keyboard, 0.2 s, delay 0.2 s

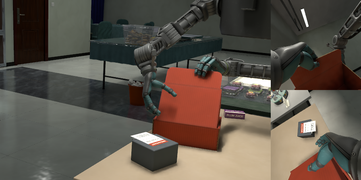R 138 348 1304, 78 56 -28, -62 66 -41, 82, tips 15 -1 124, 21 96 125, 4 96 126, -13 96 122. L 275 243 1412, -65 50 -57, 29 86 42, 0, tips 16 -42 123, 21 -55 126, 6 -51 125, -11 -47 120. Base. Camera 1312, 1 23 97, 100 -6 0

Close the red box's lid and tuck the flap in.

R> x1
